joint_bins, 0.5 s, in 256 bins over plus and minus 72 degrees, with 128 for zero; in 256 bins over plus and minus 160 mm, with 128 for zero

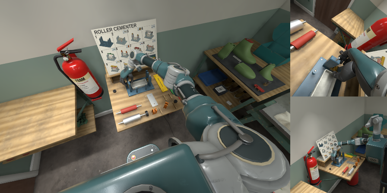R joints 64 19 -70 45 100 -74 -75, 619 -55 85, -9 -6 -99, -6 100 -5, 36, tips 15 21 125, 21 72 126, 4 73 126, -13 73 122, -27 75 110. Torso joints 805. Base. Head -19 59. Camera 120 -24 690, 48 -16 -86, -32 -95 0

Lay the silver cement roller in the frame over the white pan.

130 149 126 174 123 140 172 149 128 124 128 128 131 127 128 131 128 128 131 128 128 131 128 128 128 128 128 128 128
